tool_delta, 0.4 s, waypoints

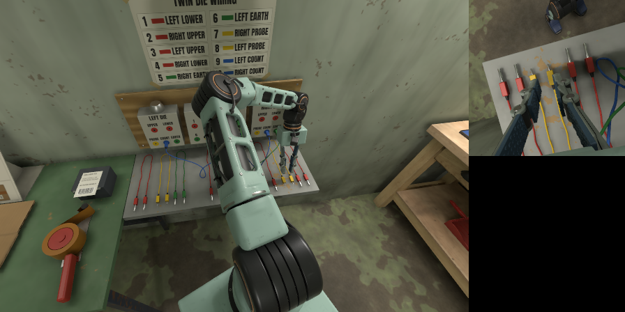R 220 671 540, 4 96 -28, -99 -1 -15, 23. Camera 750, 0 74 67, 100 0 0

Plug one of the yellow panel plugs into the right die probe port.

R483506548499501500500
